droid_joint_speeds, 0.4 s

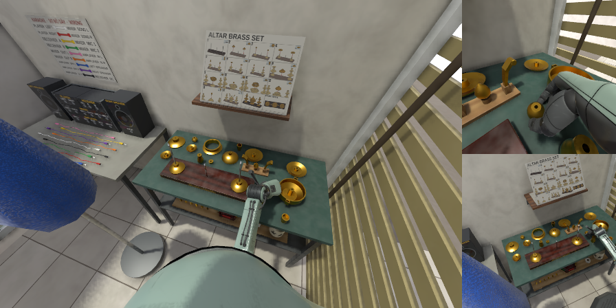R joints 29 4 100 -21 -64 73, 568 -322 23, 50 0 -87, 0 -100 0, 22, tips 19 27 149, 20 84 150, 8 52 87, -13 48 77. Torso joints 652. Base. Head -12 46. Camera 109 -17 832, 67 -15 -72, -21 -98 0

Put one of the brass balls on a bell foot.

[0.00, 0.00, 0.01, 0.00, -0.01, 0.00, 0.94, 0.002, 0.009, -0.001, 0.003, -0.008, -0.001, 0.000, 0.000, -0.008, 0.000, 0.000, -0.008, 0.000, 0.000, 0.000, 0.000, 0.00, 0.00]
